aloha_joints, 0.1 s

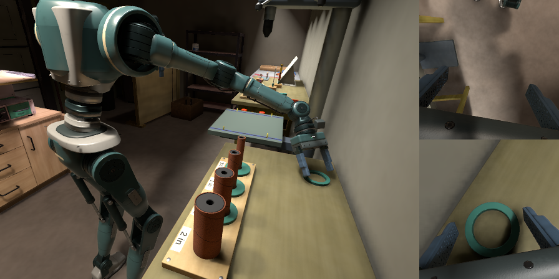R joints 73 17 107 55 57 47 68, 341 -727 34, -35 -57 -74, -85 52 0, 92. L joints 96 27 -82 120 -80 96 -86, 334 54 241, 0 0 -100, 0 100 0, 110. Torso joints 464. Base. Camera -367 -781 408, 74 52 -43, 59 -80 6
[1.684, 0.474, -1.439, 2.089, -1.391, 1.679, -1.509, 1.00, 1.268, 0.298, 1.860, 0.961, 0.990, 0.827, 1.182, 0.84, 0.464, 0.000, 0.000, 0.000]

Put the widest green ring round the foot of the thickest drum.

[1.684, 0.474, -1.439, 2.089, -1.391, 1.679, -1.509, 1.00, 1.222, 0.313, 1.869, 0.909, 0.997, 0.822, 1.222, 0.84, 0.464, 0.000, 0.000, 0.000]
